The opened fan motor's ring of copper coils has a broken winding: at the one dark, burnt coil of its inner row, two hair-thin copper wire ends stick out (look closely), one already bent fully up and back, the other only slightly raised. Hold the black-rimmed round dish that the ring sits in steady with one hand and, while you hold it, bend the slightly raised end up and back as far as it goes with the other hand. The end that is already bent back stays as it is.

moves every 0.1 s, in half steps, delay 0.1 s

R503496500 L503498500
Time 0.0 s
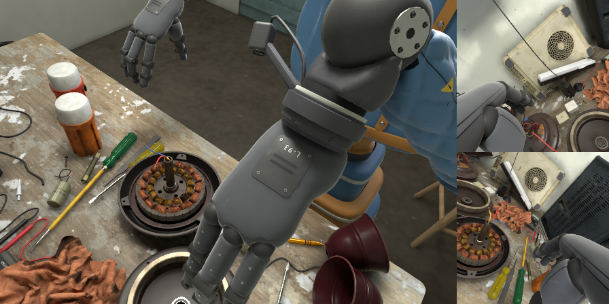C548 R474597395500600500437500422096t517487622i529606624m506607625r482607621e489560492 L509575289500600500563500578096t517513622i529394623m506393625r482393621e591568309

Lm500502500
Lm500519499r501511502
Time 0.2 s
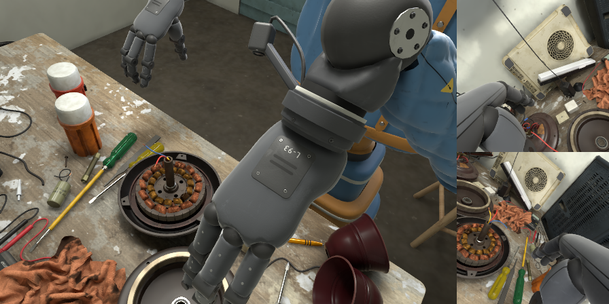C548 R474597394500600500437500422096t517487622i529606624m506607625r482607621e488559491 L509575289500600500563500578096t517513622i529394623m506393625r482393621e591568309

R503498503 L504496501m500544486r504542495
Li500501500m500555464r505563468
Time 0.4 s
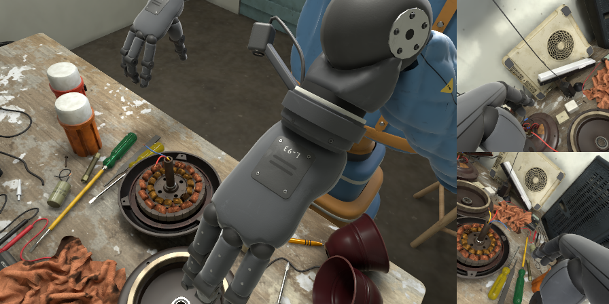C548 R474597395500600500437500422096t517487622i529606624m506607625r482607621e489559492 L509575289500600500563500578091t517513622i529394623m506416622r484410623e591568309

Lm500541458r504551450
Lm500518470r501523457
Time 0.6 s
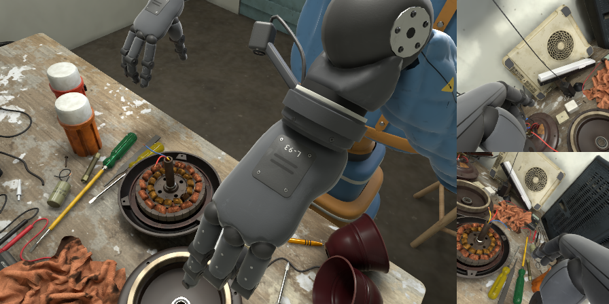C548 R474597395500600500437500422096t517487622i529606624m506607625r482607621e489560492 L509575289500600500563500578073t517513622i529395624m506452592r487457592e591568309

hold
Lm500501494r500501493
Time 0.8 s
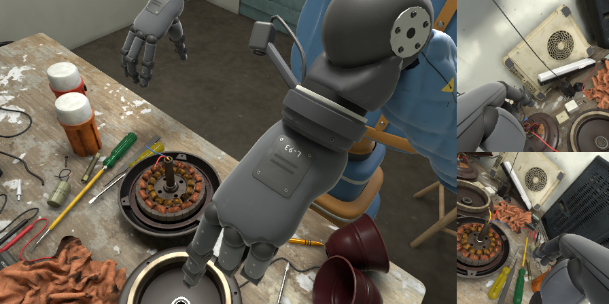C548 R474597395500600500437500422096t517487622i529606624m506607625r482607621e489560492 L509575289500600500563500578071t517513622i529395624m506456580r487460572e591568309

Lm500500495r500499495
R497498495499492502500t500506502i499494501m500494500r501494500 L506504508500508500500e508504494
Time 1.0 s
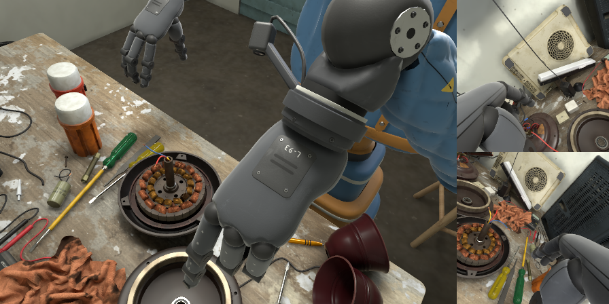C548 R474597395500600500437500422096t517487622i529606624m506607625r482607621e489560492 L509575289500600500563500578071t517513622i529395624m506456577r487461569e591568309

R489498488497480500500t500511502i499489501m500488500r501488500 L513514522500520500500e524508484
R481502479496470499500t500512501i499488501m500488500r501488500 L517526538500530500500e539514476
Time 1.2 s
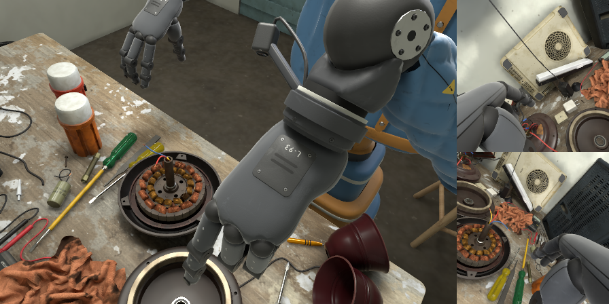C548 R472597393500600499443500418091t517493624i528599625m506601625r483600621e488559492 L510577291500600500568500573071t517513622i529395624m506456575r487460567e594570308

R479506469494464500500t500512500i499488500m500488500r501489500 L520536554502536501500e546514474
R480512462494462500500t500510500i499488500m500488500r501488500 L519544561502538501500e548512472
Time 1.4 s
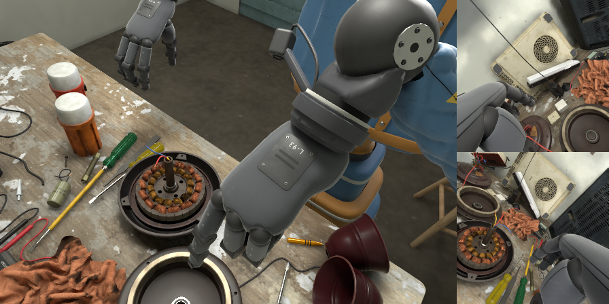C548 R470598390501600498455498411075t517501624i528592625m506593625r483593621e486556491 L512581296500600500577500563071t517513622i529395624m506456575r487459567e599571305

R482518460494462500500t500511500i499489500m500488500r501488500 L517542563500540500500e545504473
R483524464493464502500t500512500i499489500m500488500r501488500 L516544561500540500500e537508482
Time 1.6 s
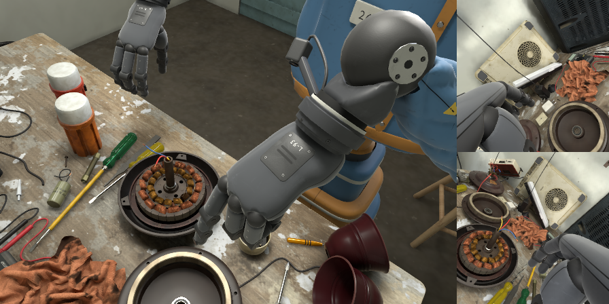C548 R468601385501600496468497405061t517507624i527584625m506585625r484585621e481551488 L513586303500600499586500551071t517513622i529395624m506456575r487459567e604572302

R488528468493464502500t500511500i499488500m500488500r501488500 L514544560503538500500e530518496
R492536472494462500500t500510500i499489500m500488500r501489500 L511548560503538500500
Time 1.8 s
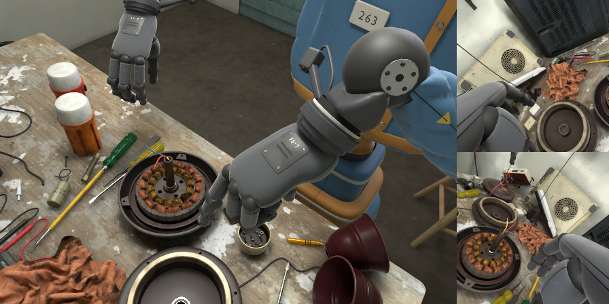C548 R466604381501600494481494402046t517514624i526577625m506578625r485578621e479551485 L515591310500600500592500538071t517513622i529395624m506456575r487459567e607574301

R495538475493462499500t500509500i499494500m500495500r500495500 L507548559502538501500
R498542477493462499500t500499500r500496500 L503550558500538500500
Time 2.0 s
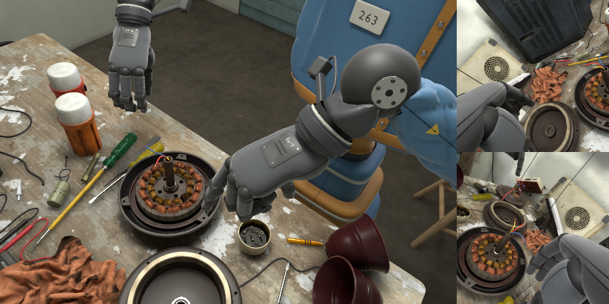C548 R465608379503600492496492400035t517520624i526571625m506572625r485572621e479556481 L515597316500600500597500524071t517513622i529395624m506456575r487459567e609577302

R501542480494462500500t500506499i500495499m500497499 L500550555500540500500
R502544483494462500500t500502500i500499500m500498500 L495552554502540501500
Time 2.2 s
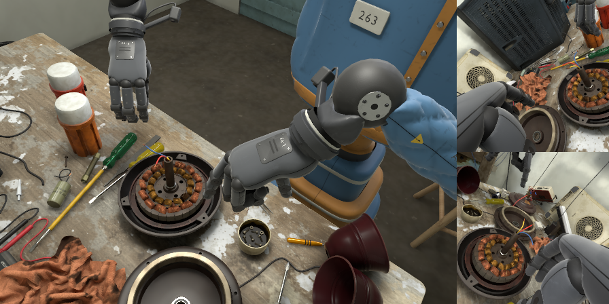C548 R465613376505599490510490401034t517520624i526570625m506572625r485570621e479562478 L515602322500600499600500509071t517513622i529395624m506456575r487459567e610579304

R502546486493462502500t500505499i500498499 L491554550502538501500
R504546490493462502500t501510498i500496499m500497499 L485560548500538500500
